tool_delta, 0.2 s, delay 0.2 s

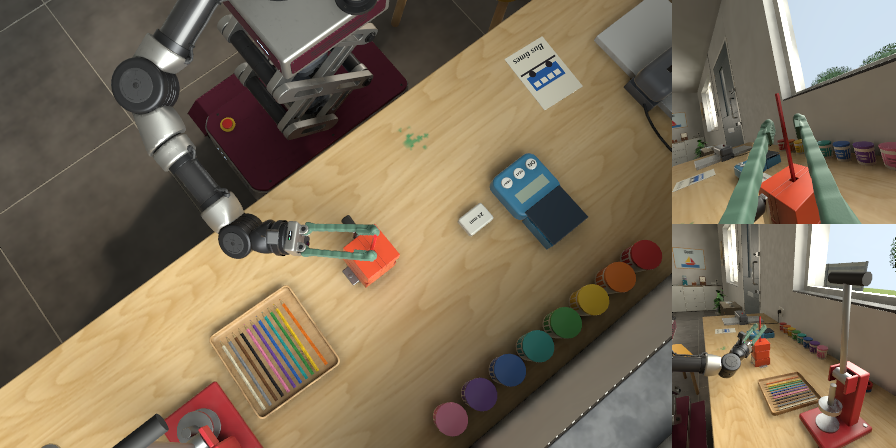R 57 1095 238, 94 -31 -12, -13 0 -99, 29. Camera 1294, 0 97 24, 100 0 0

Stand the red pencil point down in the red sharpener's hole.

R514501470
